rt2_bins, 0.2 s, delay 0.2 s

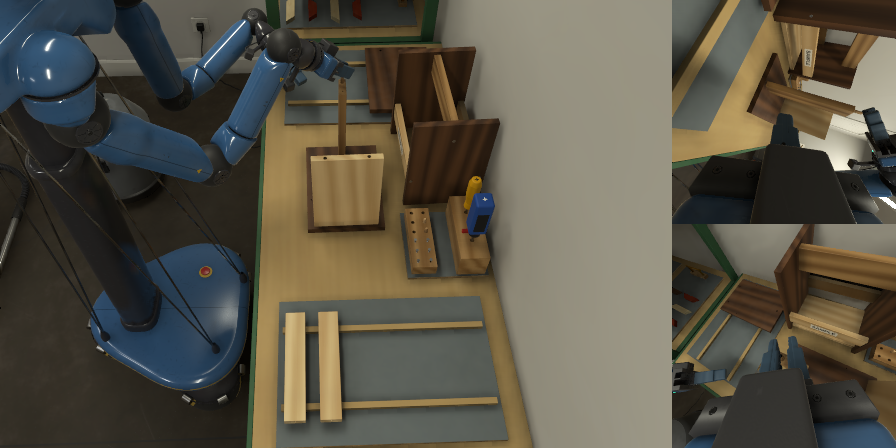R 576 152 313, 61 44 -66, 59 -81 0, 14. L 458 320 144, 59 -73 -35, 22 -27 94, 0. Base. Camera 527 -1026 1278, 1 59 -80, 100 -2 0

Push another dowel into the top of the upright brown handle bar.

0 127 128 120 128 128 128 217 128 128 128 128 128 128 255 128 128 128
